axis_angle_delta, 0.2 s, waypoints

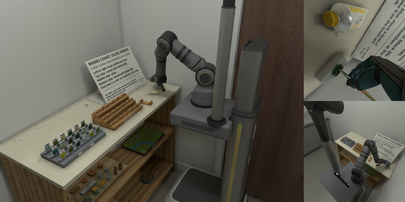R 490 -240 860, 6 -95 -31, 98 11 -14, 4, tips 13 31 105, 17 47 106, 3 50 105. Base. Camera -331 1160 1535, 47 -75 -46, -86 -52 -3

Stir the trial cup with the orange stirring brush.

position: -0.7 -0.1 0.0; gripper: 0.0; thumb: 0.2 0.9 -0.3; index: 0.0 -0.7 -0.3; middle: 0.0 -0.2 -0.1
base: 0.1 0.0 0.0
